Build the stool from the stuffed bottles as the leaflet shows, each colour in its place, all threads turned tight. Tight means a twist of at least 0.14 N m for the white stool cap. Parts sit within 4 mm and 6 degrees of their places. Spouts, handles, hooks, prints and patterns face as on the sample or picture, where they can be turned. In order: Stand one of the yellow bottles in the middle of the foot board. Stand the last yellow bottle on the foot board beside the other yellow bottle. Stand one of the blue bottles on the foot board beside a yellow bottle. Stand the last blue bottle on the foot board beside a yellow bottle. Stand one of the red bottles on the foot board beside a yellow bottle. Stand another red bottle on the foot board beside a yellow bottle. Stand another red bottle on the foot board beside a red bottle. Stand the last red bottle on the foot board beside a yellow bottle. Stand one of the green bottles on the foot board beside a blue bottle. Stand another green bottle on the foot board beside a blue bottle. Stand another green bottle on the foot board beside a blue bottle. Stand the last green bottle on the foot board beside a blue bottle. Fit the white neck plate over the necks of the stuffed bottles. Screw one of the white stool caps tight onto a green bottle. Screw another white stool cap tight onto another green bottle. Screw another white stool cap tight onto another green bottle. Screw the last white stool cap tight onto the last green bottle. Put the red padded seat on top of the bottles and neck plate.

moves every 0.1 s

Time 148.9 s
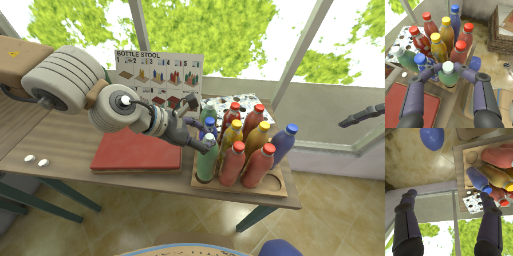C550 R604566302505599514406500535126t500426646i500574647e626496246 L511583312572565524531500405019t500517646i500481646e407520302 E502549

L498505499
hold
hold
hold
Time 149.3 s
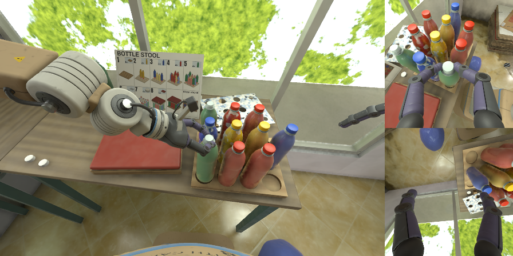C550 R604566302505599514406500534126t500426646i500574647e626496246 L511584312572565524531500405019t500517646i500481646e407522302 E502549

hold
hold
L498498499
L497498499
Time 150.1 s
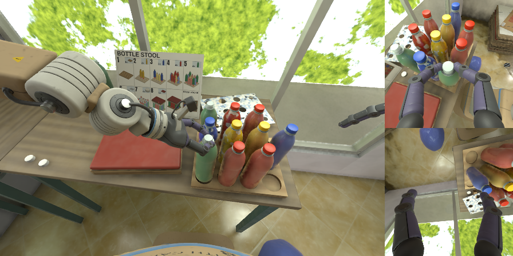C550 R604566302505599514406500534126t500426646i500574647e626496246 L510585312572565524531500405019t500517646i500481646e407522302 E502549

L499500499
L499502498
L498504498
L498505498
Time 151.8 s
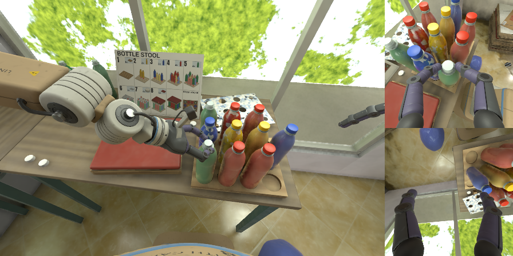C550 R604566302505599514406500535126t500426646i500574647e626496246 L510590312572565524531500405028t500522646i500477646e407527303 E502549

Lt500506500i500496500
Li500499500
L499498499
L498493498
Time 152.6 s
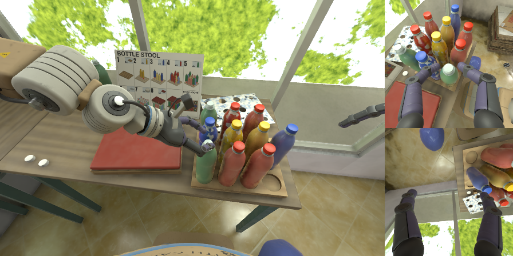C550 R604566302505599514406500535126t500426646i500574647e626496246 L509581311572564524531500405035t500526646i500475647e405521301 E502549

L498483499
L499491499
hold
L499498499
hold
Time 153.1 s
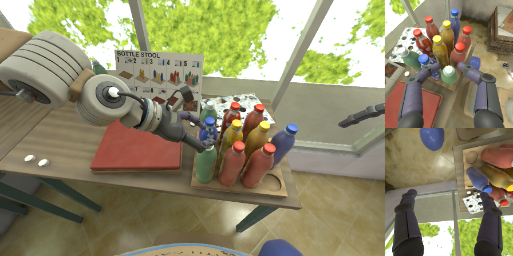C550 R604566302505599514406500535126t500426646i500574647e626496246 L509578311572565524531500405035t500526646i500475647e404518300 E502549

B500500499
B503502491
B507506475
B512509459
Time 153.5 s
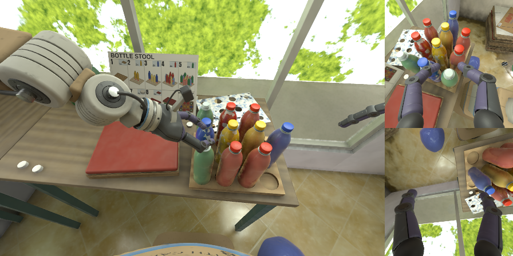C549 R604566302505599514406500535126t500426646i500574647e626496248 L508578312572565524531500405035t500526646i500475647e403518298 E502549

B517512445
B520514437
B520514436
B518513439
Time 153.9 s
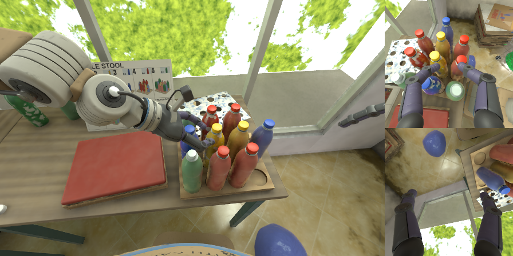C550 R604566302505599514406500534126t500426646i500574647e626496247 L509578311572565524531500405035t500526646i500475647e404518297 E502549

B516511447
B513509458
B507505476
hold
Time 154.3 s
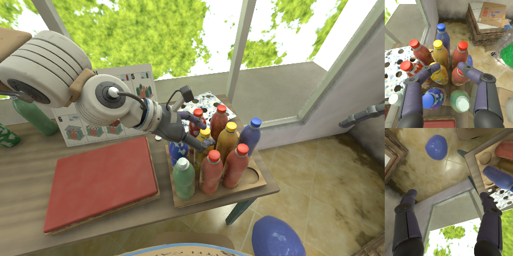C550 R604566302505599514406500534126t500426646i500574647e626496245 L509578311572565524531500405035t500526646i500475647e405517299 E502549

hold
hold
hold
hold
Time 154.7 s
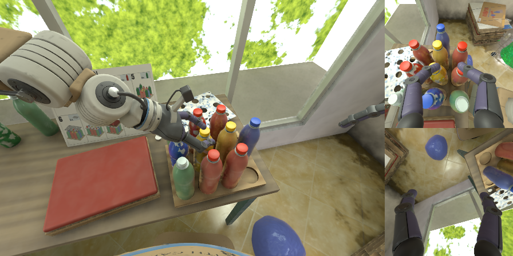C550 R604566302505599514406500535126t500426646i500574647e626496246 L509578311572565524531500405035t500526646i500475647e404517300 E502549

E503503
E512513
E521523
E521523
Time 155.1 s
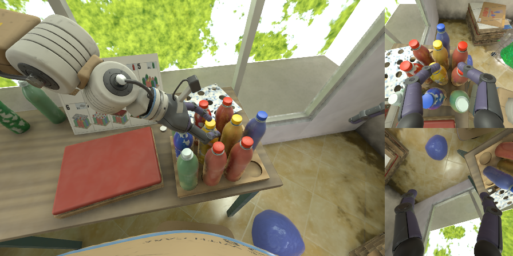C553 R608565297506599514408500540126t500426646i500574647e627495240 L513577312574565520526500404035t500526646i500475647e408516306 E505553

hold
hold
hold
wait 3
L498498499t500501500i500499500
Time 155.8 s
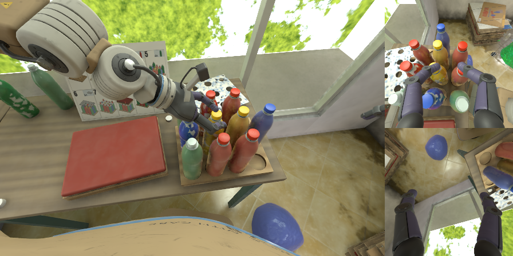C555 R610564294506599514410500543126t500426646i500574647e627494236 L516576312574565518523500403035t500526646i500475647e411516310 E507555

L493497501500498501500t500503500i500496500
L486495504499496501500t500503500
L475492508497493502500
L464490513496490504500i500499500
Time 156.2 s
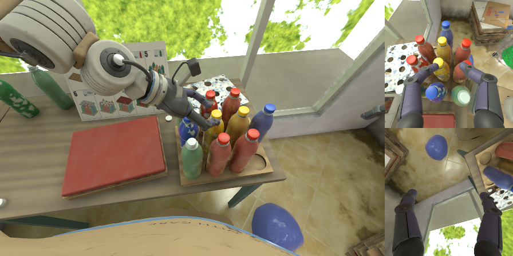C555 R610564294506599514410500543126t500426646i500574647e627494236 L509574314572567521529499404041t500529646i500471647e406513307 E507555

L457488516496488505500
L453486518496487505500
L452486519496486505500e471487477
L453487519497485505500
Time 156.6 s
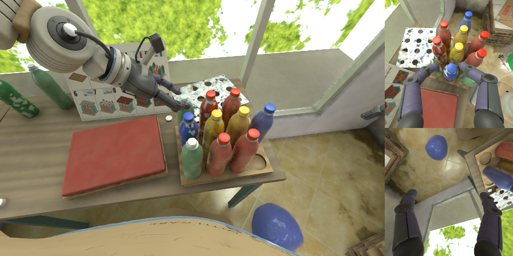C555 R610564294506599514410500543126t500426646i500574647e627494236 L490569323562573530547496412042t500529646i500471647e393508299 E507555

L451486519497485505500
L452486518497485505500
L452486519497484504500
L452486520498484504500
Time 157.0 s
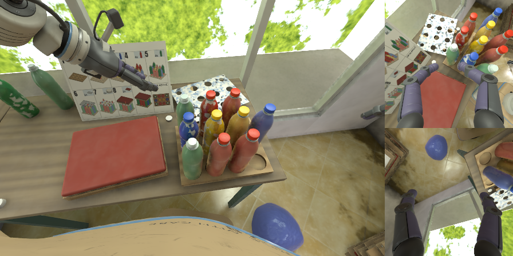C555 R610564294506599514410500543126t500426646i500574647e627494236 L469564332550577539566495425042t500529646i500471647e382507289 E507555

L451486520498485504500e487497483
L452486519499485504500
L452486519499484504500
L452487519500484503500
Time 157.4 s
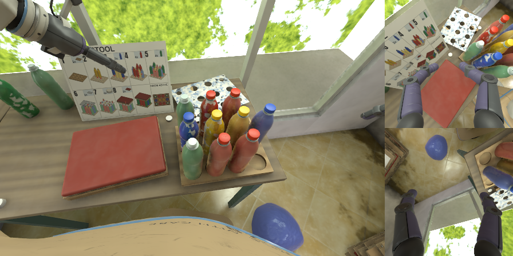C555 R610564294507599514410500543126t500426646i500574647e627494236 L448558341536581547582497443042t500529646i500471647e376507282 E507555

L452487520500484503500
L452488519500484503500e497494491
L453489519501484503500e498492491
L453491520502484503500e499493492
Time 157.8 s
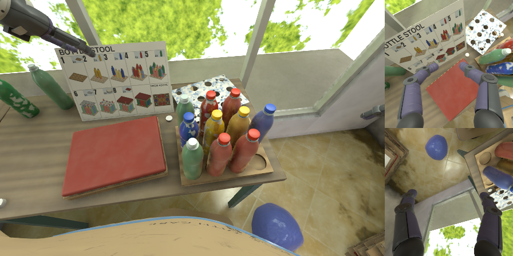C555 R610564294507599514410500543126t500426646i500574647e627494236 L427554350522582554593499463042t500529646i500471647e373506277 E507555

L452494520502484503500e499495494
L452496520503484503500e498500497
L451501520503484502500e498504500
L452507519504484502500
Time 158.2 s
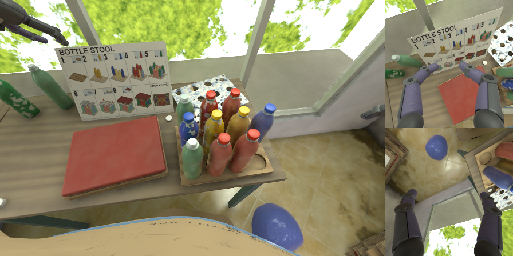C555 R610564294507599514410500543126t500426646i500574647e627494236 L405553360507580559599502486042t500529646i500471647e372506275 E507555

L454512519504484503500
L456516518504484502500
L456520518505485502500
L456522518506485502500
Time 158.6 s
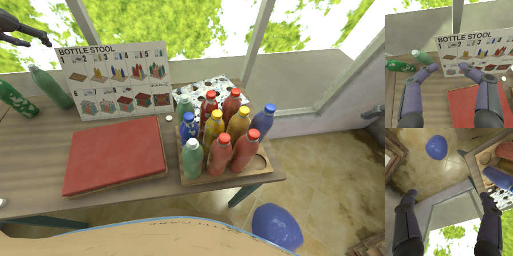C555 R610564294507599514410500543126t500426646i500574647e627494236 L385560369491577563599504510042t500529646i500471647e370512276 E507555

L457523518506485502500
L457524518507485502500e498519507
L457524517507485501500
L458523517507486501500
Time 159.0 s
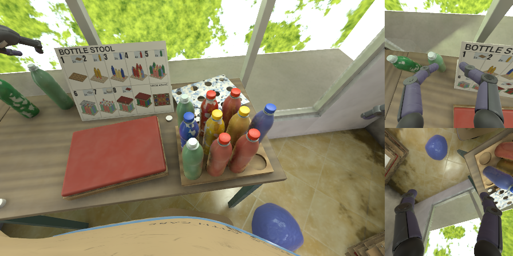C555 R610564294507599514410500543126t500426646i500574647e628494236 L366571377476572565595503532042t500529646i500471647e369519279 E507555

L460521517507487502500
L465519514507488502500
L475513510506491501500
L485507506504495501500
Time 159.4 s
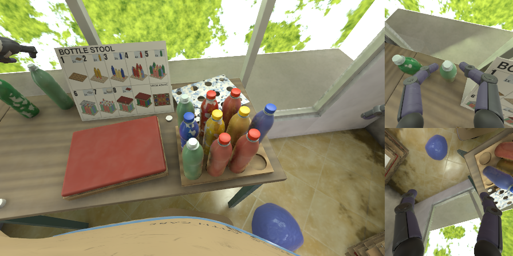C555 R610564294507599514410500543126t500426646i500574647e628494236 L350580384464566566588500548042t500529646i500471647e371523283 E507555

L495502502502498501500
hold
L501498499
hold
hold
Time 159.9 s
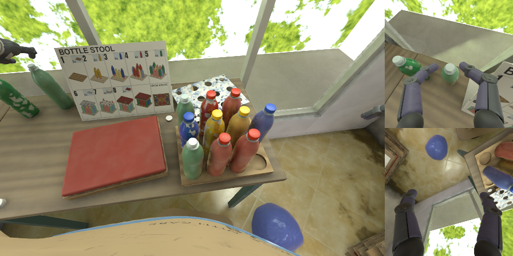C555 R610564294507599514410500543126t500426646i500574647e628494236 L348581385462565566587500550042t500529646i500471647e371524283 E507555

hold
L502498499
L503498499
hold
hold
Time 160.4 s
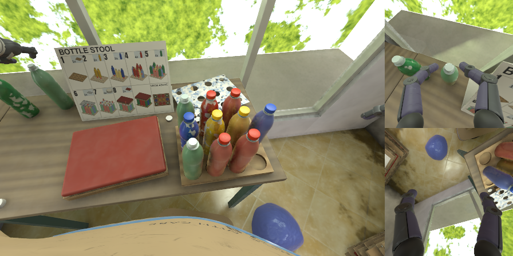C555 R610564294507599514410500543126t500426646i500574647e628494236 L349581385462565566587500550042t500529646i500471647e371524284 E507555

L500503500
L500509501
L499515503
L498516504t500495500i500505500
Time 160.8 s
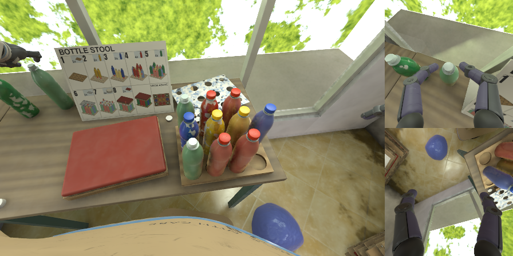C555 R610564294507599514410500543126t500426646i500574647e628494236 L348586386462565566587500550041t500529646i500471647e372526285 E507555

L498514503
L498510501t500495500i500505500
L500505499t500495500i500505500
Lt500495500i500505500
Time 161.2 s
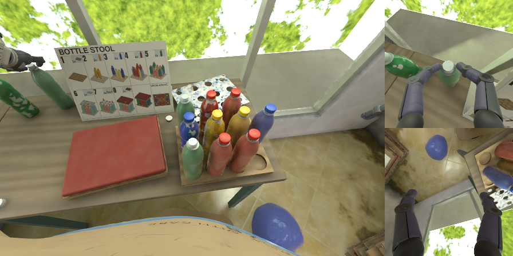C555 R610564294507599514410500543126t500426646i500574647e628494236 L348590387462565566587500550028t500522646i500477647e373528287 E507555

Lt500495500i500505500
Lt500495500i500505500
Lt500495500i500505500
Lt500498499i500503499
Lt500495498i500509497
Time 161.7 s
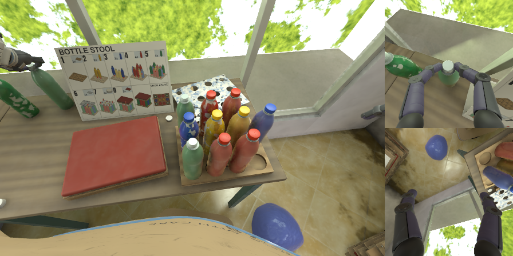C555 R610564294507599514410500543126t500426646i500574647e628494236 L348590387462565566587500550021t500518646i500480647e373528287 E507555

Lt500492496i500514494
Lt500491496i500515494
Lt500490497
L501497499
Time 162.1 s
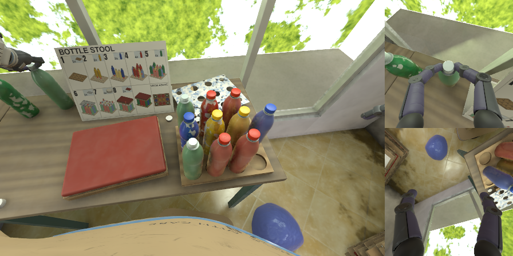C555 R610564294507599514410500543126t500426646i500574647e628494236 L348590387462565566587500550019t500517646i500482646e373528287 E507555

L501493498
L501487498i500514495
L501476499
L501466498
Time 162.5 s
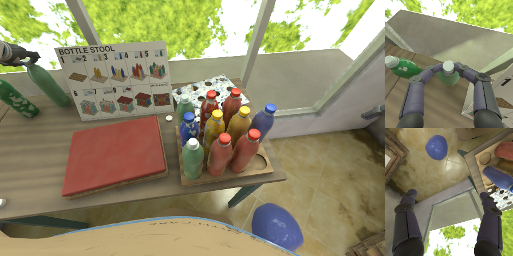C555 R610564294507599514410500543126t500426646i500574647e628494236 L348584387462565566587500550019t500517646i500482646e373526286 E507555

L504456497501501500500
L507448496
L508445496500502500500
L509443496
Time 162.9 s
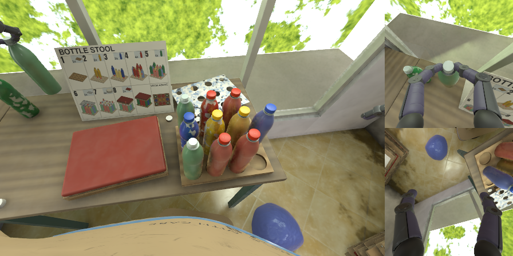C555 R610564294507599514410500543126t500426646i500574647e628494236 L350562386464564568588499547019t500517646i500482646e373519284 E507555

L510443496500502501500
L510443496500502501500
L509443496499502500500
L510444495499502500500
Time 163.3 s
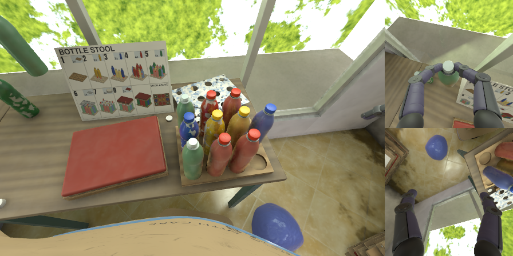C555 R610564294507599514410500543126t500426646i500574647e628494236 L354538385466565569590500544019t500517646i500482646e378508285 E507555

L513448494500502500500
L516451493500502501500
L522461491500504501500
L530471488500508500500
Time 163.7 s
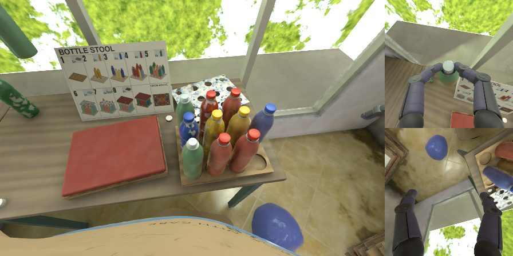C555 R610564294507599514410500543126t500426646i500574647e627494236 L362519382470564571592500539019t500517646i500482646e386497285 E507555

L538481484501511500500e493490484
L544491481500512500500e488495481
L549497480500513500500e489499485
L552499480500514500500e492499487
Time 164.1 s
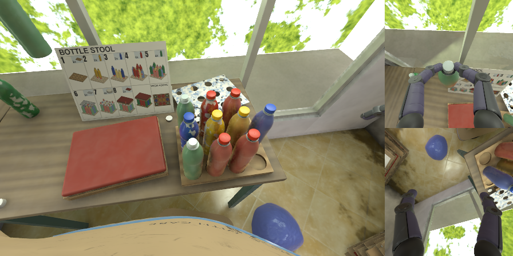C555 R610564294507599514410500543126t500426646i500574647e628494236 L382516374483564575598501521019t500517646i500482646e381495277 E507555

L551499481499514499500e495498489
L551499481499514499500e497497492
L551499480500514499500
L551500480500514499500
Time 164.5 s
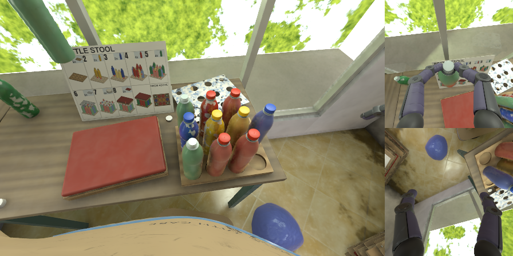C555 R610564294507599514410500543126t500426646i500574647e627494236 L405516366499564577600501501019t500517646i500482646e379494273 E507555

L552499480499514499500
L552499480499514499500
L552499481499514499500t500490496i500513496
L551499481500514499500e507493502
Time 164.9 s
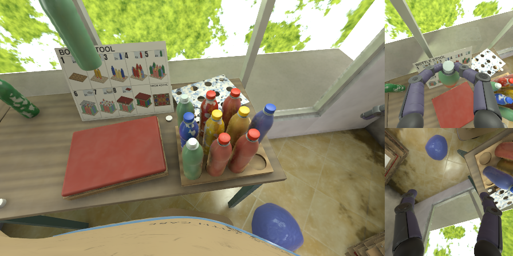C555 R610564294507599514410500543126t500426646i500574647e627494236 L427516358514564575598500481019t500517646i500481646e380492273 E507555

L550499481500514500500e508492502
L551499480499514500500e511492505
L552500480499514499500e512493507
L552499481500514499500e513493507
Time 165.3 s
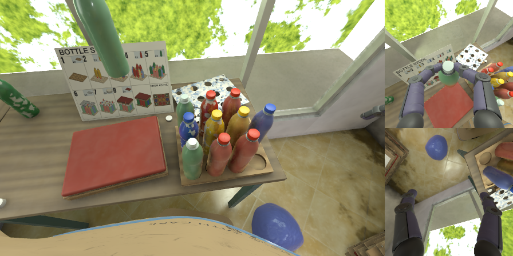C555 R610564294507599514410500543126t500426646i500574647e627494236 L450517349529564571592501461019t500517646i500481647e385488275 E507555

L551499481500514499500e514494510
L551499480500514499500e517495513
L550498481500514499500e518494512
L551499481500515500500e521493511
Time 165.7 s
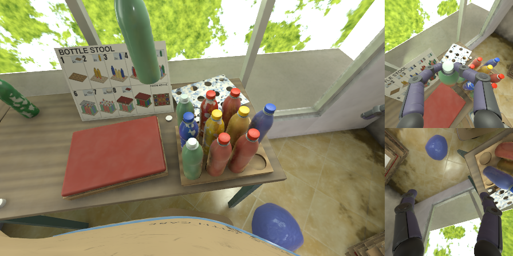C555 R610564294507599514410500543126t500426646i500574647e627494236 L473516341543564563582501443019t500517646i500481647e392485279 E507555

L551498480500514500500e523492511
L549498481499513499500e524494512
L550498481500514499500e525494512
L549499482500514499500e526495511
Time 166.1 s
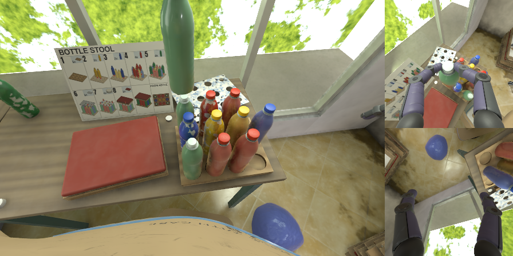C555 R610564294507599514410500543126t500426646i500574647e627494236 L496517332555565553569501428019t500517646i500481647e403482283 E507555

L549498481500514499500
L550498481500514499500
L550498481500514499500
L550499481500514500500
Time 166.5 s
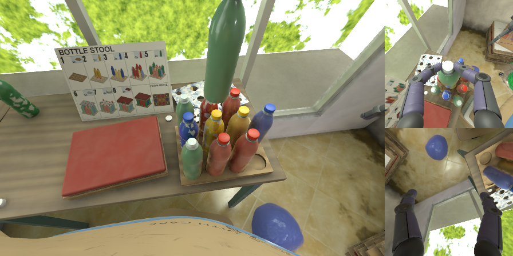C555 R610564294507599514410500543126t500426646i500574647e627494236 L519517324565565540552500415019t500517646i500481647e417480287 E507555

L549498481501513499500
L548498482500513499500
L547498482500513499500
L549499482500514499500
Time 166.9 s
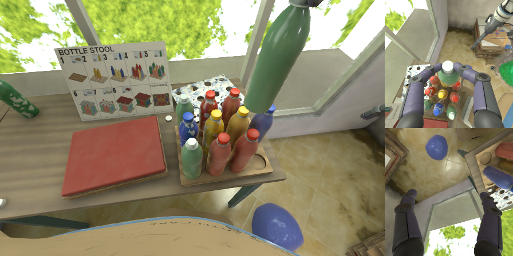C555 R610564294507599514410500543126t500426646i500574647e627494236 L541517315571565526534500406019t500517646i500481647e434480289 E507555

L546502483500514499500e538505499
L540507484501513499500
L530517487501509499500
L520527492500505499500
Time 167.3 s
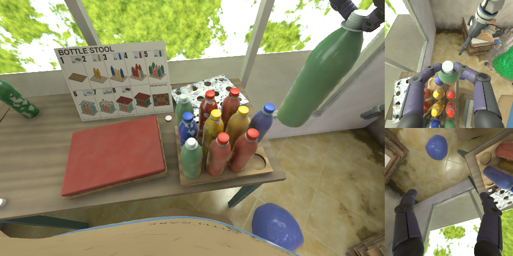C555 R610564294507599514410500543126t500426646i500574647e626494236 L558523309575565514519500402019t500517646i500481647e448483289 E507555

L511537495
L504546497
L500552498
L498553499
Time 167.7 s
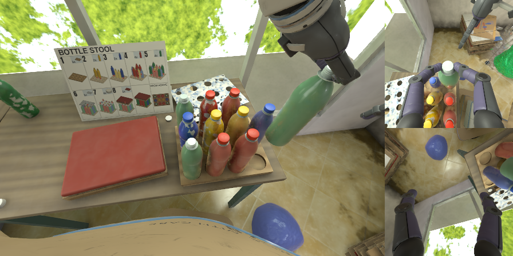C555 R610564294506599514410500543126t500426646i500574647e626494236 L560545308575565513517500402019t500517646i500481647e451492296 E507555

L498552499
L498552498
L498551498
L498549499
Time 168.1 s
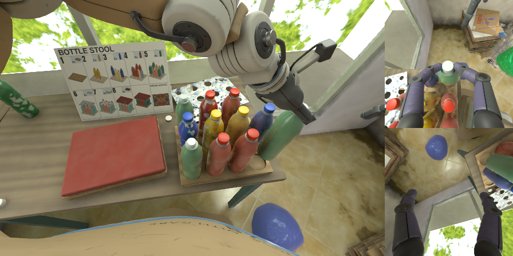C555 R610564294506599514410500543126t500426646i500574647e626494236 L560568308575564513517500402019t500517646i500481647e454504303 E507555

L498543499
L498533499
L498521499
L498512499
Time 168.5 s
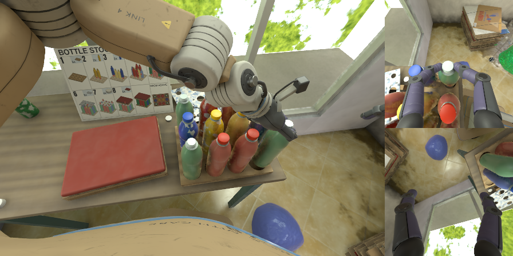C555 R610564294506599514410500543126t500426646i500574647e626494236 L560582308575564513517500402019t500517646i500481647e456513306 E507555

L498505499
hold
hold
hold
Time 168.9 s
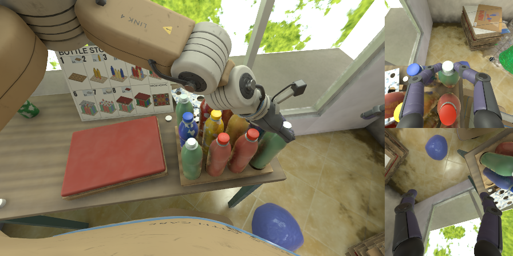C555 R610564294506599514410500543126t500426646i500574647e626494236 L560583308575564513517500402019t500517646i500481647e456515306 E507555

hold
hold
L497498498
L496498498
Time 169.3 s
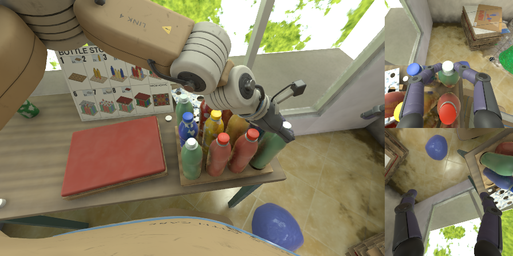C555 R610564294506599514410500543126t500426646i500574647e626494236 L560583308575564513517500402019t500517646i500481647e456515306 E507555

hold
hold
hold
L500500500
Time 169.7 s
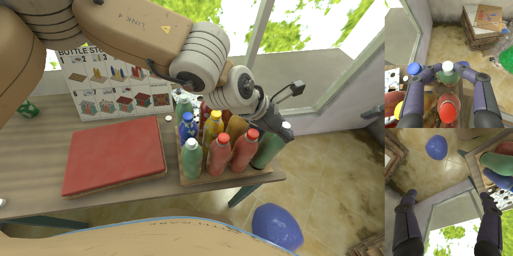C555 R610564294506599514410500543126t500426646i500574647e626494236 L559583308575564513517500402019t500517646i500481647e456514307 E507555

L500503500
L500504499
L499504499
L499505499
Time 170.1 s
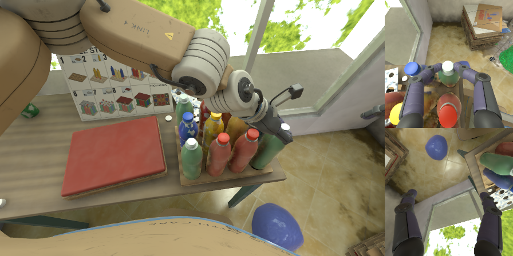C555 R610564294506599514410500543126t500426646i500574647e626494236 L560586308575565513517500402019t500517646i500481647e456516307 E507555

L499505499
L499505499
L499503499
L498501499
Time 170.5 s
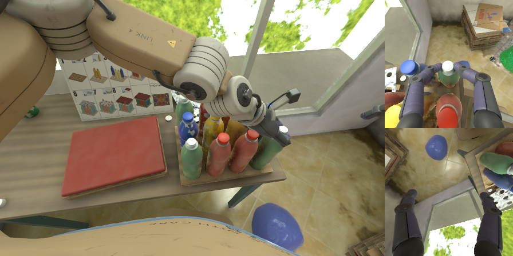C555 R610564294506599514410500543126t500426646i500574647e626494236 L560588308575564513517500402019t500517646i500481647e457518307 E507555

L498499499
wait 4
L499499499t500496499i500508498
Lt500501500i500501500
Lt500502500i500498500
